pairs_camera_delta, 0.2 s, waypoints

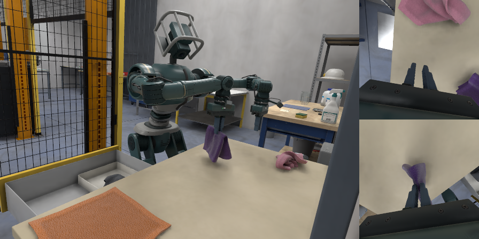R 168 50 985, -8 97 24, -93 1 -37, 8. L 393 43 1145, -8 97 24, -60 15 -79, 18. Base. Camera 568, 8 -97 -24

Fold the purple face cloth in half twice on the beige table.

R: position x=-2 y=+1 z=-1 rotation rx=+0.7 ry=-7.7 rz=-1.9 grip=-2 | L: position x=+0 y=+0 z=+0 rotation rx=-0.1 ry=+0.1 rz=+0.1 | base forward=+0 left=+0 turn_left=+0.0
